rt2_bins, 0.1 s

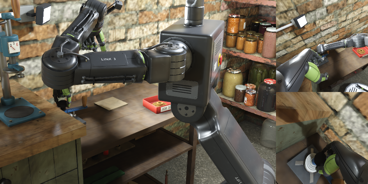R 629 -79 107, 0 0 -100, 98 -18 0, 30, tips 14 16 124, 15 78 126, 7 44 66, -10 40 59, -21 40 53. L 367 36 404, -15 -28 -95, -86 52 -1, 25, tips 15 -19 124, 15 -75 125, 6 -44 74, -10 -40 66, -21 -39 60. Base. Camera -223 1167 750, 33 -87 -37, -93 -36 1

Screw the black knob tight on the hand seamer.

0 128 128 128 129 129 164 163 128 126 128 128 129 128 128 128 128 128 128 128 128 128 128 128 128 128 128 128 128 187 128 128 128 128 128 128 128 128 128 128 128 128 128 128 128 128 128 128
